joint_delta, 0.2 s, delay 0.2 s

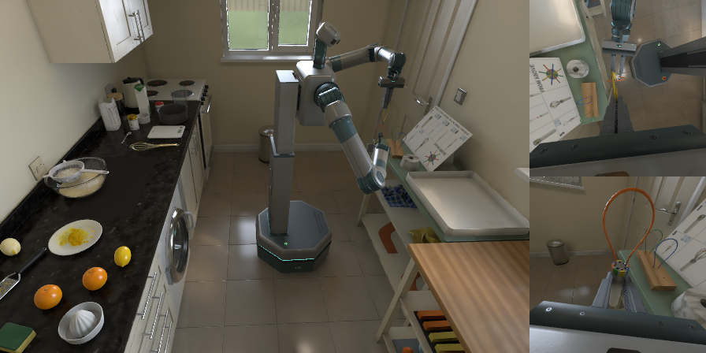R joints 25 50 -59 126 -123 27 -12, 469 -44 15, 32 84 -43, 93 -36 -1, 24. L joints 102 15 -83 111 -75 96 0, 472 -16 276, -1 1 -100, -99 12 1, 2. Torso joints 796. Base. Camera -370 -1618 950, 7 81 -58, 100 -8 2

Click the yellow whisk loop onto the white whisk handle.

R500500500500500500500490 L458505470526446472514498 B500500500
